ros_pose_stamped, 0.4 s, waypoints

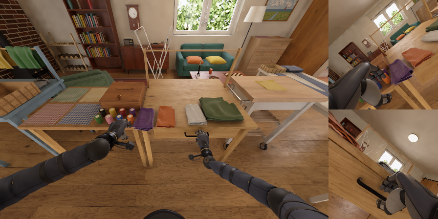R 622 -247 732, 73 0 -68, 68 0 73, 27, tips 15 27 124, 21 69 125, 4 70 125, -12 71 122, -27 73 109. L 502 198 956, 42 -4 -91, -90 6 -43, 42, tips 15 -18 124, 21 -75 126, 4 -75 125, -13 -76 122, -28 -78 109. Base. Head 0 41. Camera 134 0 1437, 75 0 -66, 0 -100 0
right_pose: {position: {x: 0.6223, y: -0.2471, z: 0.7318}, orientation: {x: 0.648, y: 0.647, z: 0.285, w: 0.282}}
right_gripper: {position: 0.0272}
right_thumb: {thumb_x: 0.0152, thumb_y: 0.0271, thumb_z: 0.1238}
right_index: {index_x: 0.0212, index_y: 0.0689, index_z: 0.1255}
right_middle: {middle_x: 0.0039, middle_y: 0.0697, middle_z: 0.1251}
right_ring: {ring_x: -0.0124, ring_y: 0.0711, ring_z: 0.1216}
right_little: {little_x: -0.0274, little_y: 0.0731, little_z: 0.1089}
left_pose: {position: {x: 0.5020, y: 0.1979, z: 0.9557}, orientation: {x: -0.666, y: 0.713, z: -0.161, w: 0.146}}
left_gripper: {position: 0.0423}
left_thumb: {thumb_x: 0.0155, thumb_y: -0.0179, thumb_z: 0.1244}
left_index: {index_x: 0.0206, index_y: -0.0750, index_z: 0.1255}
left_middle: {middle_x: 0.0043, middle_y: -0.0755, middle_z: 0.1253}
left_ring: {ring_x: -0.0129, ring_y: -0.0762, ring_z: 0.1217}
left_little: {little_x: -0.0275, little_y: -0.0781, little_z: 0.1090}
base: {forward: 0.0000, left: 0.0000, turn_left: 0.000}
head: {pan: 0.000, tilt: 0.722}

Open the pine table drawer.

right_pose: {position: {x: 0.6375, y: -0.2465, z: 0.7186}, orientation: {x: 0.646, y: 0.647, z: 0.285, w: 0.288}}
right_gripper: {position: 0.0321}
right_thumb: {thumb_x: 0.0149, thumb_y: 0.0228, thumb_z: 0.1243}
right_index: {index_x: 0.0215, index_y: 0.0704, index_z: 0.1258}
right_middle: {middle_x: 0.0039, middle_y: 0.0702, middle_z: 0.1253}
right_ring: {ring_x: -0.0124, ring_y: 0.0718, ring_z: 0.1216}
right_little: {little_x: -0.0274, little_y: 0.0729, little_z: 0.1089}
left_pose: {position: {x: 0.5020, y: 0.1980, z: 0.9556}, orientation: {x: -0.666, y: 0.713, z: -0.161, w: 0.146}}
left_gripper: {position: 0.0422}
left_thumb: {thumb_x: 0.0153, thumb_y: -0.0180, thumb_z: 0.1244}
left_index: {index_x: 0.0213, index_y: -0.0758, index_z: 0.1248}
left_middle: {middle_x: 0.0044, middle_y: -0.0755, middle_z: 0.1251}
left_ring: {ring_x: -0.0126, ring_y: -0.0757, ring_z: 0.1217}
base: {forward: 0.0000, left: 0.0000, turn_left: 0.001}
